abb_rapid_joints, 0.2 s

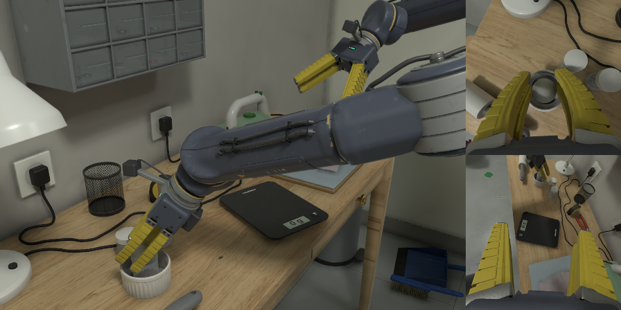R joints 48 63 -62 143 54 -71 -120, 502 -198 263, 67 42 -62, 61 -78 13, 110. L joints 75 9 -105 44 -129 43 37, 881 89 69, 61 -9 -79, -14 -99 0, 43. Camera 720 745 537, -2 -92 -40, -100 3 -1
T_ROB_R: MoveAbsJ [48.0,62.5,-61.6,142.9,53.8,-71.4,-120.2], vmax, fine, tool0;
T_ROB_R: g_MoveTo 110.1;
T_ROB_L: MoveAbsJ [74.7,8.8,-105.0,44.3,-129.4,42.6,37.3], vmax, fine, tool0;
T_ROB_L: g_MoveTo 42.8;

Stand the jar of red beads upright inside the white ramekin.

T_ROB_L: MoveAbsJ [74.7,8.8,-105.0,44.2,-129.4,42.5,37.3], vmax, fine, tool0;
T_ROB_L: g_MoveTo 64.1;
